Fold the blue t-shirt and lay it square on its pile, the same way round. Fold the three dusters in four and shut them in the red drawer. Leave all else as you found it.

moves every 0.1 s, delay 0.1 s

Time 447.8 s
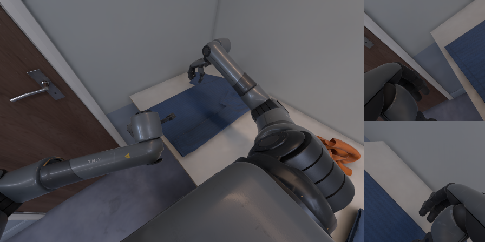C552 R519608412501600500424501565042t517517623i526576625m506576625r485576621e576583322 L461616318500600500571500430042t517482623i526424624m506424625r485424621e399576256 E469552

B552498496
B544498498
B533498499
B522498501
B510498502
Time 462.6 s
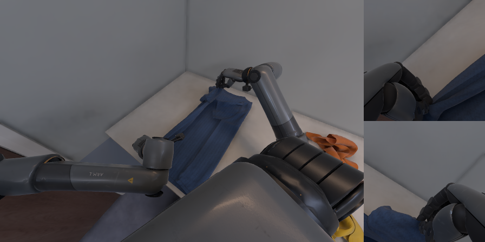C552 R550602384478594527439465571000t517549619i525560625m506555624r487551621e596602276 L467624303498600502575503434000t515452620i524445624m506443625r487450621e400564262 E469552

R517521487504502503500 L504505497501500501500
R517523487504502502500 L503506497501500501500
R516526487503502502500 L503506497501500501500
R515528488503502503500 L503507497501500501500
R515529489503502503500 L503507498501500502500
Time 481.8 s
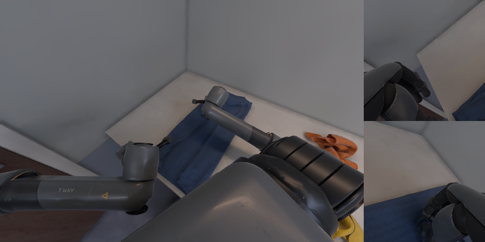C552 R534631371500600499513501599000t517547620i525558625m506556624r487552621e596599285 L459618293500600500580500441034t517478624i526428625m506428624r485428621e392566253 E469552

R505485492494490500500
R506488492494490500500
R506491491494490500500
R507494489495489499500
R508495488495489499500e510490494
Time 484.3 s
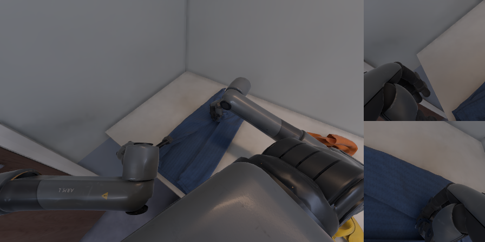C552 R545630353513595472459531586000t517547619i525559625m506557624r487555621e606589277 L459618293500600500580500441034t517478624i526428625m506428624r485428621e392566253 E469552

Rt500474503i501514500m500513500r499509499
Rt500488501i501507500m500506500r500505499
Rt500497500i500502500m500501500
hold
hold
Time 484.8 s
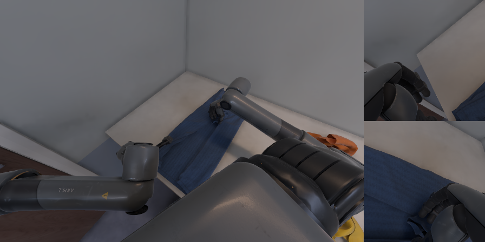C552 R545630353513595472459531586035t517521623i526573624m506572624r485572621e606589277 L459618293500600500580500441034t517478624i526428625m506428624r485428621e392566253 E469552

hold
hold
R500499500
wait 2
R500499500
R500498500
hold
R500498500
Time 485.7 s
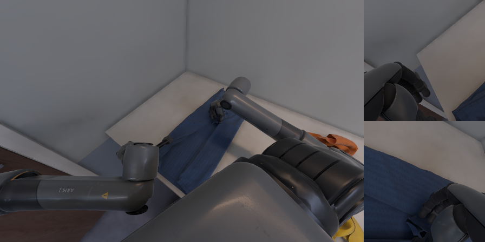C552 R545629353513595472459531586035t517521623i526572624m506572624r485572621e606589277 L459618293500600500580500441034t517478624i526428625m506428624r485428621e392566253 E469552

R502491501502498501500
R506479502506495503500
R512471505508493504500
R517468508508493504500
R520474512507493504500
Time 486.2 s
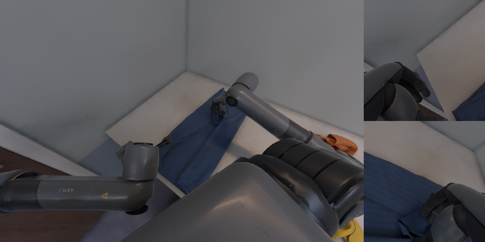C552 R548621355511597480453523585035t517521623i526572624m506572624r485572621e607589274 L459618293500600500580500441034t517478624i526428625m506428624r485428621e392566253 E469552

R523485515506492505500
R527493518506491505500
R531496521506491504500
R535497524506491504500
R538498527506490505500
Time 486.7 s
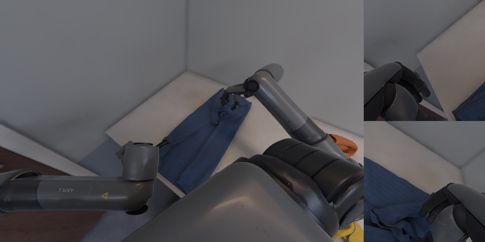C552 R561613364505600493439508579035t517521623i526572624m506572624r485572621e607590271 L459618293500600500580500441034t517478624i526428625m506428624r485428621e392566253 E469552

R530498521505493504500
R514499510503497501500
hold
hold
hold
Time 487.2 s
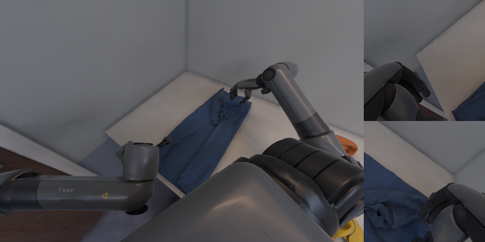C552 R572613373500600500431500572035t517521623i526572624m506572624r485572621e606590273 L459618293500600500580500441034t517478624i526428625m506428624r485428621e392566253 E469552

hold
R486501490500499500500t500498500i500501500m500502500r500502500 L504500502t500501500i500499500m500499500r500499500e503497505
R471501479500498500500 L506501504500501500500e505494508
R466501476500497500500i500501500 L507503506e506492510
R468502478500497500500 L507504506500501500500e506491510
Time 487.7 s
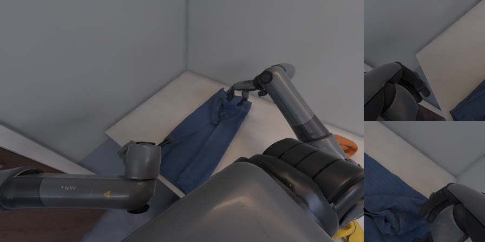C552 R564613367500600500430500571037t517520623i526573624m506574624r485574621e606591269 L460618295500600500580500440035t517479623i526427625m506427624r485427621e394564256 E469552

R472503481500497500500 L507506506500502500500e506492509
R475504483499497500500 L506507506e505494507
R477504484499497500500 L506508505500501500500e506493508
R479506486500497500500 L506509505e506494508
R481513487 L506512506e506499507
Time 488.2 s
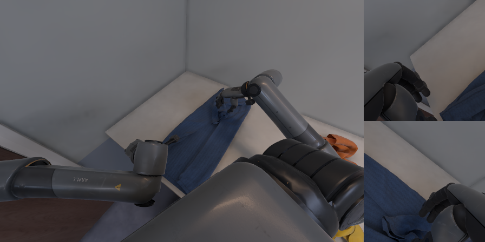C552 R550615357500600500426500567038t517519623i526573624m506574624r485574621e606593266 L464622298500600500579500438035t517479623i526427625m506427624r485427621e397560261 E469552

R483520488 L506515505
R487525491 L505516504
R490526494 L504516503
R495523496 L502514502
R499517498 L500510501
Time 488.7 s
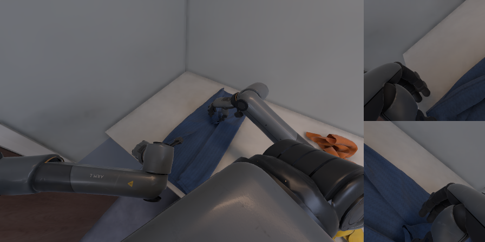C552 R543625353500600500425500566038t517519623i526574624m506574624r485574621e604595262 L466629300500600500579500438035t517479623i526427625m506427624r485427621e400563263 E469552

R500513500 L500507500
R500511500 L500507500
R500508500 L500505500
R500505500 L500503500
R500503500
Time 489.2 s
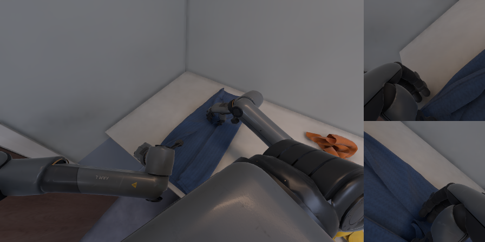C552 R543632352500600500425500566038t517519623i526574624m506574624r485574621e603596260 L466634300500600500579500438036t517479623i526427625m506427624r485427621e401565263 E469552

R500501500
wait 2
Rt500504500i500496500m500496500r500495500 L499500500t500496500i500504500m500504500r500504500
L499500501t501491498i500505499m500502499r500506500
Rt500501500i500501500m500501500r500495500 L499500501t500498500i500502500m500501500r500502500
Rt501514497i499493498m500497499r500496500 L498500501t500497500i500502500m500501500r500503500
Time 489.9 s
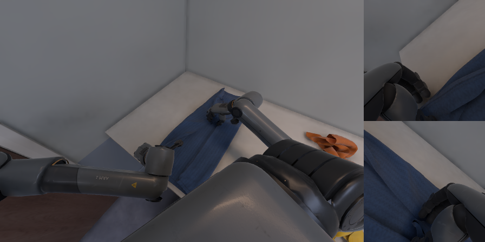C552 R543633352500600500425500566032t517522623i526571624m506571624r485571621e603596260 L466634300500600500579500438029t517475623i526431624m506429624r485430621e401565263 E469552

Rt502528492i499485496m500492498 L498500501t501488497i499507498m500504499r500503500
Rt503535486i498480494m500489497 L498500501t500498500i500504500m500504500
Rt503525489i499485495m500490497r500497500 L498500502t499500501m500503501
Ri499487496m500492498r500495500 L498500502t499502502i500501501m500503501r500504500
Rt503515493i499486496m500494499r501494500 L498500501t500499501i500503501m500504501r500506500
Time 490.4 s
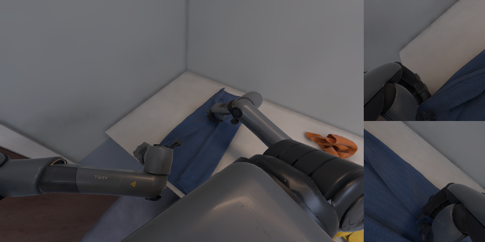C552 R543633352500600500425500566000t517547617i525560622m506562622r486566621e603596260 L465634301500600500579500438020t517470623i525435624m506433624r486434621e400565262 E469552

Rt503516493i499484495m500493499r500495500 L498500501t500496500i500504500m500505500
Rt503515494i499485495r500495500 L498500501t500495500i500505500m500505500r501506500
Rt504516492i499484494m500492498r500496500 L498500502t500495500i499506500m500506500r501506500
Rt504519490i498481493m500491497r500496500 L498500502t500495500m500505500r501506500
Rt504520489i498481492m500490496 L498500502t500495500i499506500m500506500r501506500
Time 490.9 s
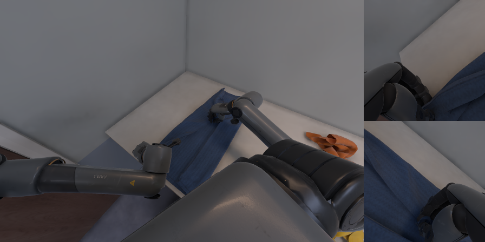C552 R543633352500600500425500566000t517547618i525559624m506560623r486558621e603596260 L464634302500600500579500438010t517467624i525441625m506440625r487443621e400564262 E469552

Rt504521489i498480492r500498500 L498500502t500494500i499507500m500506500r501506500
Rt504522488m500490496r500498500 L498500501t500494499i499507499m500506499r501506499
L498500501t500493499i499507498m500506499
Ri498480491m500489496r500498500 Lt500496498
Rt505523488 Lt502481493i499512495m500505497
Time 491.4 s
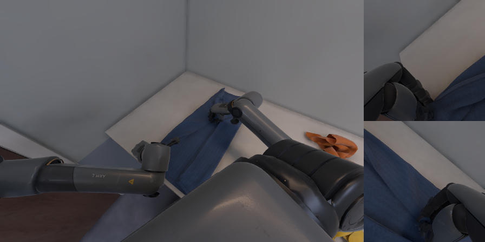C552 R543633352500600500425500566000t517546619i525558624m506559624r487555621e603596260 L463634303500600500579500438000t516463625i524447625m506448625r487452621e399564261 E469552

Lt505467485i498520491m500509495
Ri498479491 Lt506459478i498524488m500511493
Rt505524487m500488495r500499500 Lm500511494
Lt507462479
Rr500498500 Li498524488
Ri498478490
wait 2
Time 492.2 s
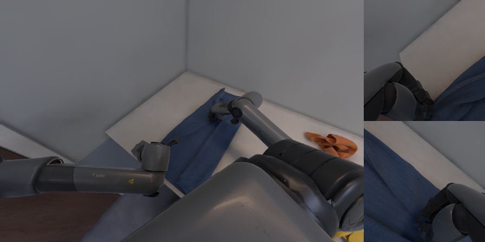C552 R543633352500600500425500566000t516547619i524558625m506559624r487552622e603596260 L463634303500600500579500438000t515460623i524449625m506449624r487452621e399564261 E469552

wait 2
R499495502 L499498500
R499489504 L498495501
R499486506 L498493502e497492500
R499486506 L498493501
R499487506 L498493501
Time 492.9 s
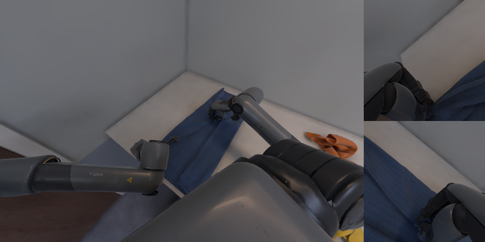C552 R542628354500600500425500566000t516547619i524558625m506559624r487552621e603596262 L463632303500600500579500438000t515460623i524449625m506449624r487452621e399563261 E469552

R498487505 L497492501
R499487505 L497492502
R498487505 L498493502
R498487506 L498493501
R499488506 L498494501
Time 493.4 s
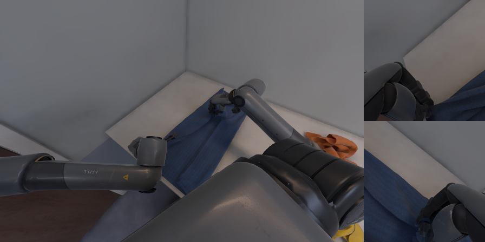C552 R541621357500600500425500566000t516547619i524558625m506559624r487552621e604595267 L461628304500600500579500438000t515460623i524449625m506449624r487452621e397560261 E469552

R500492503 L499496501
hold
hold
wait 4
R497495506 L499498500
R495490512 L498496501
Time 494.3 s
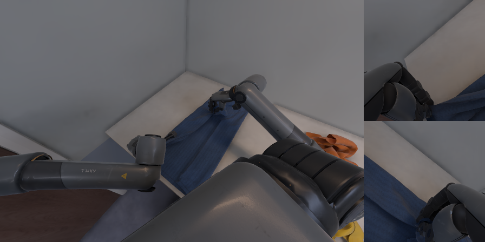C552 R541619358500600500425500566000t516547619i524558625m506559624r487552621e604594271 L461626304500600500579500438000t515460623i524449625m506449624r487452621e397559260 E469552

R494488514t505525486 L498496501
R494489514 L499496501
R493488514 L499495501
R492488515 L498495501
R491488515 L498496501
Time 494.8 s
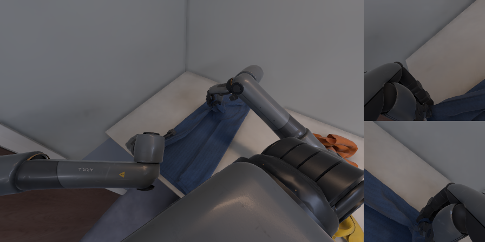C552 R538613366500600500425500566000t516547620i525558625m506559625r487552621e603592282 L460624305500600500579500438000t515460623i524449625m506449624r487452621e396558260 E469552

R491488515 L499496501
R490488514 L499495501
R490487515 L499495501
R489488515 L498496500
R488488516 L498496500
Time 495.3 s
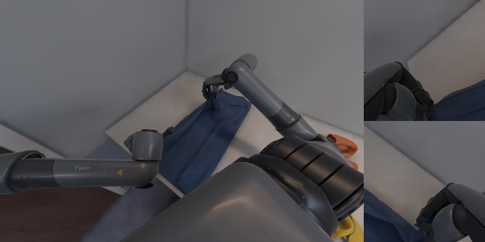C552 R532606374501600500425500566000t516547620i525558625m506559625r487552621e600588293 L460622306500600500579500438000t515460623i524449625m506449624r487452621e395557259 E469552

R487489516500500501500 L498495501
R488489515 L499495501
R493493509
R497497503
R500499500
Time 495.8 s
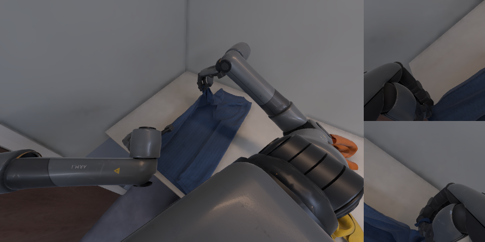C552 R527602381500600500425500566000t516547620i525558625m506559625r487552621e597586300 L459620306500600500579500438000t515460623i524449625m506449624r487452621e395556259 E469552

hold
hold
hold
hold
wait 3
R491500505 L497499501
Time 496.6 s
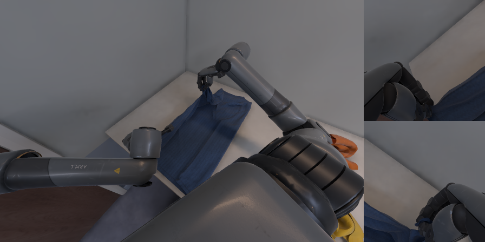C552 R527601381500600500425500566000t516547620i525558625m506559625r487552621e597586301 L459620306500600500579500438000t515460623i524449625m506449624r487452621e395556259 E469552

R482501511 L495499503e497494498
R478501514 L494500504
R479502513 L493501504
R480502512 L494500504
R481503511 L494499504
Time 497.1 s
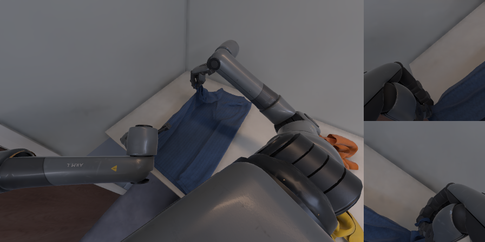C552 R518602387500600500425500566000t516547620i525558625m506559625r487552621e593584308 L456620307500600500579500438000t515460623i524449625m506449624r487452621e394555258 E469552

R481503511 L494499504
R481504511 L493500504
R481506510 L493501504
R482508510 L492502504
R482510510 L492504504
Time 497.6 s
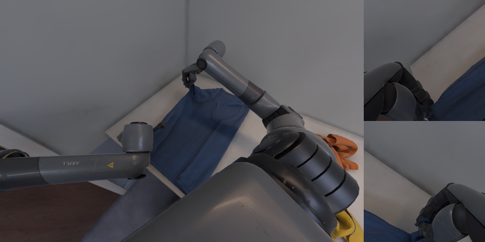C552 R507605393500600500425500566000t516547620i525558625m506559625r487552621e583585316 L452620310500600500579500438000t515460623i524449625m506449624r487452621e392554255 E469552

R482513510 L492506505
R483516510 L493507505
R484517509 L492508505
R485517508 L493508504
R487517507 L494508504
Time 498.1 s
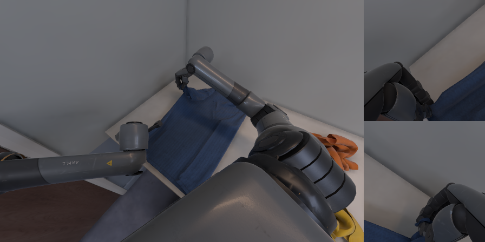C552 R498613398500600500425500566000t516547620i525558625m506559625r487552621e577587319 L448623312500600500579500438000t515460623i524449625m506449624r487452621e391555254 E469552

R488518507 L495508504
R489519506 L495508503
R490520506 L496509503
R491521505 L496510503e500501500
R491523504 L497510503
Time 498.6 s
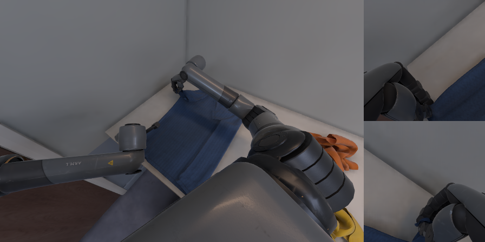C552 R492623402500600500425500566000t516547620i525558625m506559625r487552621e570590321 L446628314500600500579500438000t515460623i524449625m506449624r487452621e390556253 E469552

R492522503 L497509502
R496514502 L498506501
hold
hold
hold
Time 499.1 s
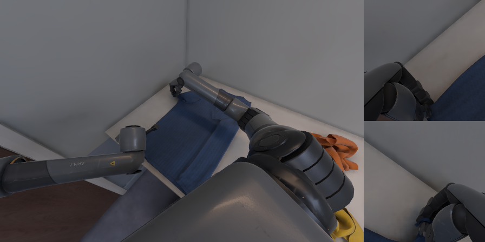C552 R490631403500600500425500566000t516547620i525558625m506559625r487552621e567593321 L445631315500600500579500438000t515460623i524449625m506449624r487452621e390557253 E469552

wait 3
Rt505524487
Rt503514493i499486494m500494497r500505500
Rt501492501i500502498m500505499r499514500
Rt500477504i501512500m500512500r498518500
Rt500473504i501514500m500513500r499511499
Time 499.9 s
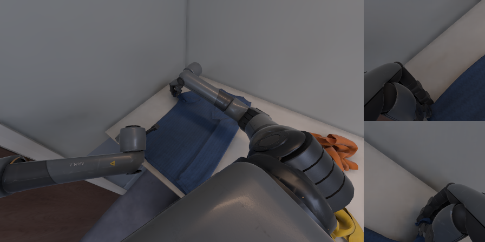C552 R490631403500600500425500566008t517539621i525562624m506564624r486564621e567593321 L445631315500600500579500438000t515460623i524449625m506449624r487452621e390557253 E469552

Rr499508500
Rt500493500m500503500
Rt500499500i500501500
Rr500501500
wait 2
R500499500t500503500r500495500
Rt501507499i500497500m500499500
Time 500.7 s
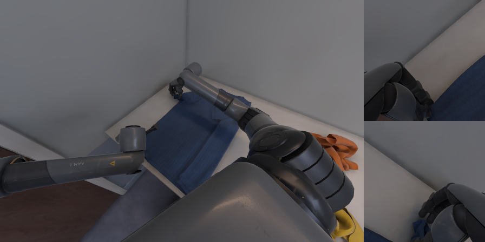C552 R490630403500600500425500566035t517521623i526572624m506572624r485572621e567593321 L445631315500600500579500438000t515460623i524449625m506449624r487452621e390557253 E469552

Rt501511498i500495499m500497499
R500499500t501508499r500498500
Rt500502500i500498500m500498500r500498500
R500498500t500498501r500498500
Ri500501501r500498500
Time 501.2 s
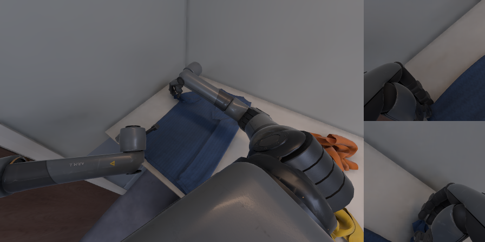C552 R490630403500600500425500566021t518531622i525568624m506570624r486567621e567592321 L445631315500600500579500438000t515460623i524449625m506449624r487452621e390557253 E469552

R500497499t500498501r500498500
R502489500m500499500r500498500
R504480500t500499500i500499500
R507472501t499493500i500503500m500503500r499508500
R511470501
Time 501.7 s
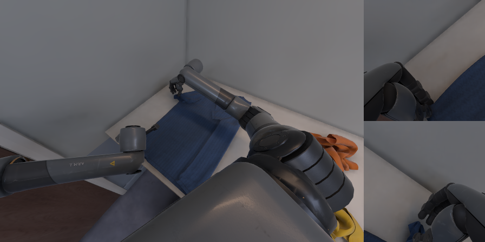C552 R490625403500600500425500566024t517528623i525569625m506569624r486564621e568591321 L445631315500600500579500438000t515460623i524449625m506449624r487452621e390557253 E469552

R514474500
R518480499
R523484499
R528486498
R532488497
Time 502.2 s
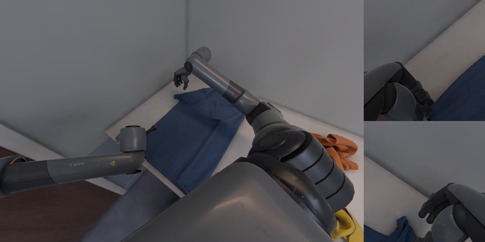C552 R499613403500600500425500566034t516522623i526572625m506572624r485572621e574586321 L445631315500600500579500438000t515460623i524449625m506449624r487452621e390557253 E469552

R533490497
R522494498
hold
hold
hold
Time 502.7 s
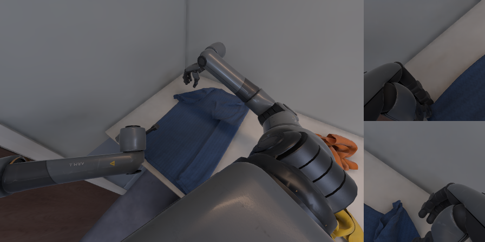C552 R511609402500600500425500566034t516521623i526572625m506572624r485572621e581584318 L445631315500600500579500438000t515460623i524449625m506449624r487452621e390557253 E469552

hold
R499510493t500498500i500502500m500502500r500502500
R497520487
R496526485
R496528486
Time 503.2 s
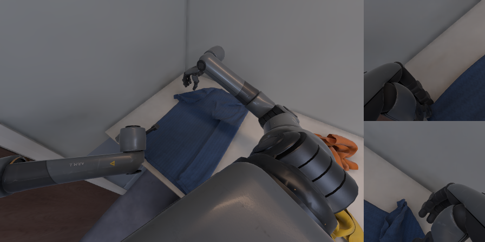C552 R510614399500600500425500566037t516520623i526573625m506574624r485574621e583587314 L445631315500600500579500438000t515460623i524449625m506449624r487452621e390557253 E469552

R496532486
R496532487
R498525492
R499518497
R500513500
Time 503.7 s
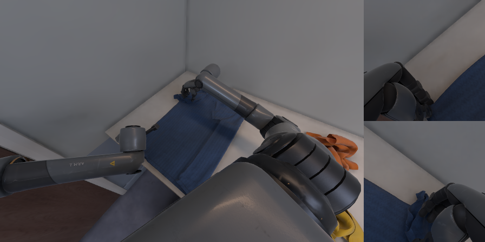C552 R509628393500600500425500566038t516520623i526574625m506574624r485574621e584592309 L445631315500600500579500438000t515460623i524449625m506449624r487452621e390557253 E469552

R500509501
R500506500
R500504500
hold
hold
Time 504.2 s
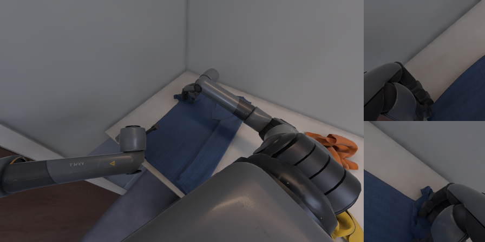C552 R509633393500600500425500566038t516520623i526574625m506574624r485574621e584594309 L445631315500600500579500438000t515460623i524449625m506449624r487452621e390557253 E469552

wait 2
Rt501504500i500496500m500496500r500495500
hold
Rt500501500i500499500m500499500
Rt501508499i500496499m500499500r500496500
Rt502519496i499490498m500496499
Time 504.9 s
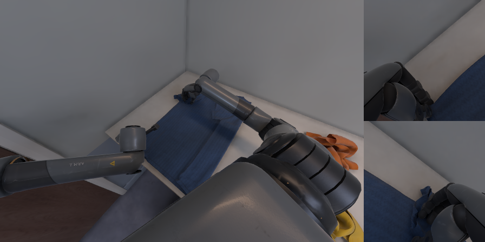C552 R509633393500600500425500566030t517524623i526570624m506571624r485569621e584594309 L445631315500600500579500438000t515460623i524449625m506449624r487452621e390557253 E469552

Rt502527492i499485496m500493498
Rt501518494i499489497m500493498r500497500
Rt500503500i500497500m500496500r500496500
Rt500500501i500497500m500497501r500495500
Rt500499501i500498500r500496500
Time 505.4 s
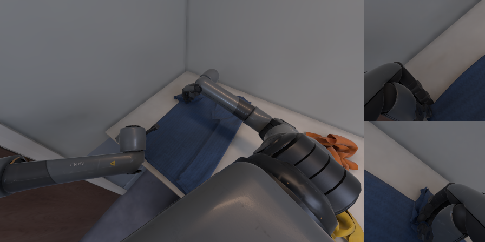C552 R509633393500600500425500566002t518543619i525559623m506563623r486564621e584594309 L445631315500600500579500438000t515460623i524449625m506449624r487452621e390557253 E469552

Rt500497501i500499500r500496500
Rt500495502r500497500
Rt500501500i500497500m500498500
Rt501508497i500494498m500497499
Rt501509497i500495499m500497499r500499500
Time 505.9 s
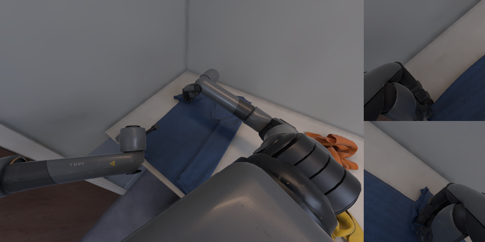C552 R509633393500600500425500566002t518541620i524557623m506561623r486559621e584594309 L445631315500600500579500438000t515460623i524449625m506449624r487452621e390557253 E469552

Rt501505499r500498500
Rt502514494i499491497m500496499
Rt504524487i499484493m500493497r500498500
Rt504525487i499483493m500493498
Rm500494498
Rt504524487i498482492m500493497r500498500
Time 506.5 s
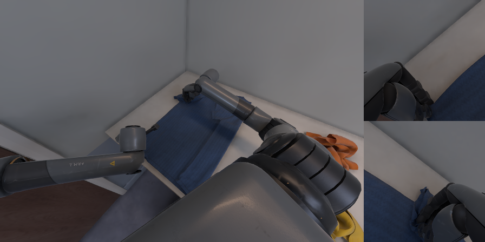C552 R509633393500600500425500566000t517545620i524558623m506557622r487556621e584594309 L445631315500600500579500438000t515460623i524449625m506449624r487452621e390557253 E469552

Rt504525487i498480492m500492497
Rr500498500
hold
Rt505526486i498480491m500491497r500498500
hold
Rt505526485i498479490m500490496
Rr500498500
Rt506526485
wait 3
R499488504501499501500
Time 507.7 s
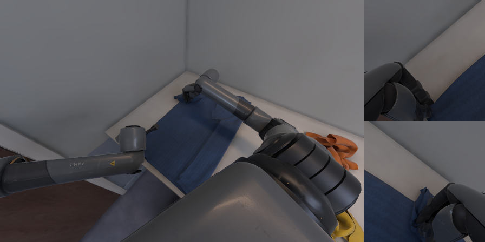C552 R509633393500600500425500566000t516546620i524557624m506556624r487551621e584594309 L445631315500600500579500438000t515460623i524449625m506449624r487452621e390557253 E469552

R497475508501497501500
R496470511501496502500 L500499500
R496473513501496502500 L500498500
R496478514502496502500
R496482515502496502500 L500499500
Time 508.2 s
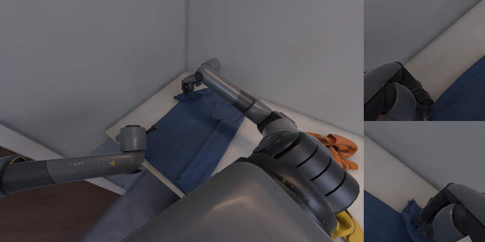C552 R507621398497600502421496562000t516546620i524557624m506556624r487551621e582590313 L445631315500600500578500438000t515460623i524449625m506449624r487452621e390557253 E469552

R495486517502496502500 L500499499
R493489519502496503500 L500498499
R491492522502496504500
R490494524503496504500 L500498500
R491494524503496503500 L500498499
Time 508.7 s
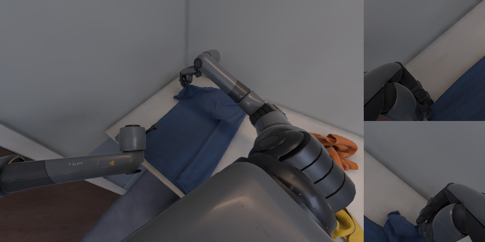C552 R503614410491599506417489554000t516546620i524556624m506556624r487551621e574586322 L445630315500600500579500438000t515460623i524449625m506449624r487452621e390557253 E469552

R493494523502496503500 L501498499
R494493520502496504500 L501497499
R497492517503496504500 L501497499
R501489513502496503500 L501497499
R503487511501495502500i498479491 L502496499
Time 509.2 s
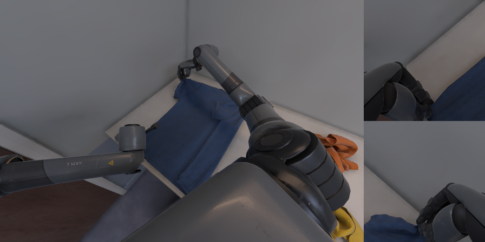C552 R500611420484598508414482548000t516546620i524556624m506556624r487551621e566583327 L445629315500600500579500438000t515460623i524449625m506449624r487452621e390557253 E469552

R504485509501494501500t506526485 L503494498
R504483509501494501500 L503494498
R505480508501494501500t506526485m500489495 L502494499
R505480507501494501500i498480490 L502494499
R504488504 L502496498
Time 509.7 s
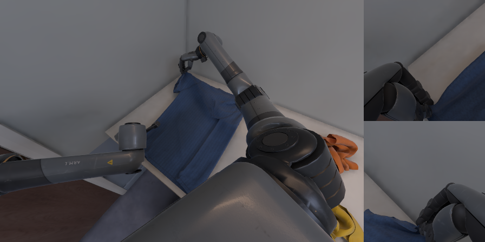C552 R502602425481598508410480538000t515547620i524554624m506556624r487551621e561577331 L446626314500600500579500438000t515460623i524449625m506449624r487452621e390556253 E469552

Rr500499500 L501498499
R500500500500500500500
hold
hold
hold
